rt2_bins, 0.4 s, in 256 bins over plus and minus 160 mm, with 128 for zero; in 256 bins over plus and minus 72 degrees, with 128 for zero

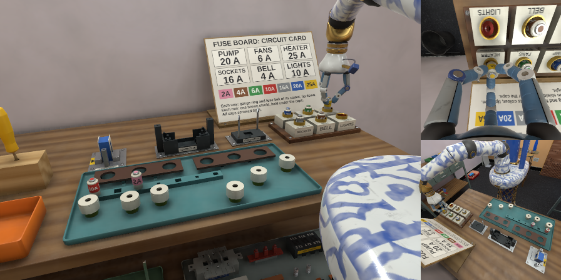R 663 -207 86, 0 1 -100, 51 86 1, 16, tips 0 -14 146, 16 9 146, -14 8 147. Base. Camera -110 384 371, 88 -21 -43, -24 -97 -4

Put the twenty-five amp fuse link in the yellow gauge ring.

0 128 127 119 128 128 128 252 128 128 128 128 128 128 128 128 128 128 128 128
